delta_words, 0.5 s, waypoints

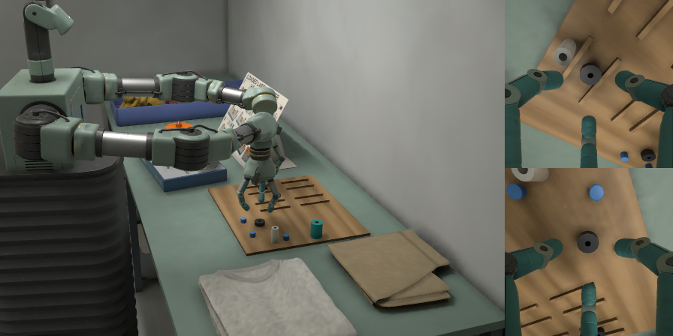R 22 784 1555, -1 100 0, -78 0 63, 61, tips 0 -39 147, 33 19 146, -33 19 146. L 37 785 1806, -1 100 0, 99 1 -10, 61, tips 0 39 146, 33 -19 146, -34 -19 146. Base. Camera 866, 0 40 92, 100 0 0

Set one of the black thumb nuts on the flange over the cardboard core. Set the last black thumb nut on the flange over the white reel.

R down 3 away 1 tipaway 0 close 1t500500500i500500500m500500500 L right 9 down 7 near 1 tipaway 6 cw 32 tipright 9 open 1t500500500i500500500m500500500 B500500500
